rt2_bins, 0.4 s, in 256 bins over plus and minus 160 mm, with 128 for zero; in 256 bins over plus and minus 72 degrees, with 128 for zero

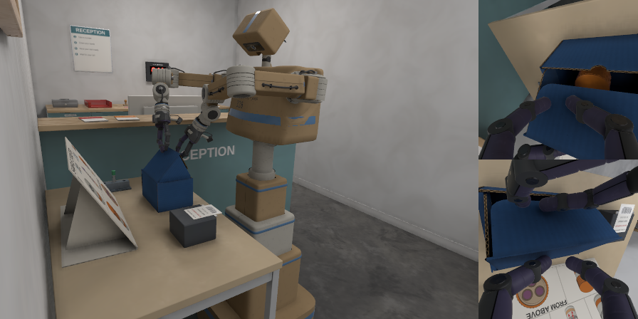R 452 -77 216, 14 45 -88, -4 89 45, 16, tips 0 -16 146, 0 17 147. L 386 -89 181, 37 -46 -80, 22 89 -41, 17, tips 0 17 146, 0 -16 146. Base. Camera 872 1028 494, -56 -79 -26, -82 57 4

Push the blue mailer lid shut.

0 114 128 112 128 128 128 221 128 128 128 128 128 128 125 129 107 127 124 128 219 128 128 128 128 128 128 128 128 128
